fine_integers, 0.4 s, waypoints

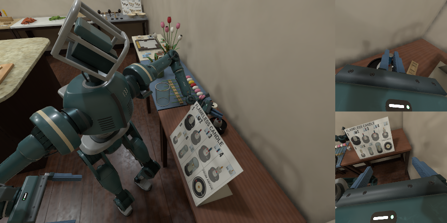R 288 -298 335, 56 68 -48, 78 -63 2, 110. L 436 487 132, 95 19 -26, 19 -98 -1, 13. Base. Camera 591 -271 817, -44 59 -68, 80 60 1
28849,-29832,33548,-21440,-10394,-12915,11000,43581,48712,13191,-23901,-2257,-18319,1253,0,0,0

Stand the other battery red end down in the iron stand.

28848,-29826,33547,-21440,-10394,-12914,11000,43565,48712,12002,-23911,-2259,-18298,0,8,2,-2
